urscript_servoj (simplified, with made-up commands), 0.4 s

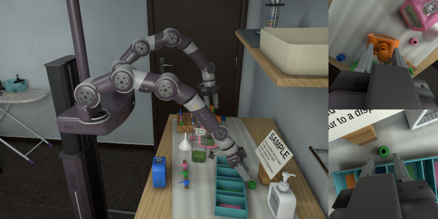R joints -2 68 20 52 -16 8 19, 692 -179 77, 54 -2 -84, -4 -100 0, 44. L joints 17 46 16 76 23 40 -90, 553 280 177, 15 -22 -96, -83 -56 0, 45. Torso joints 845. Base. Camera 518 -1069 742, -16 90 -40, 99 17 -3
right: servoj([-0.0285, 1.1803, 0.3531, 0.9027, -0.2750, 0.1343, 0.3320])
right: rq_move(135)
left: servoj([0.2956, 0.7973, 0.2871, 1.3237, 0.4048, 0.6897, -1.5778])
left: rq_move(132)
set_torso([0.845])
set_base([0.000, 0.000, 0.0000])

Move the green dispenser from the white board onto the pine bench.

right: servoj([-0.0282, 1.1753, 0.3591, 0.9048, -0.2809, 0.1305, 0.3377])
left: servoj([0.2971, 0.7751, 0.2838, 1.3367, 0.3990, 0.7015, -1.5716])
set_base([0.000, 0.000, 0.0001])
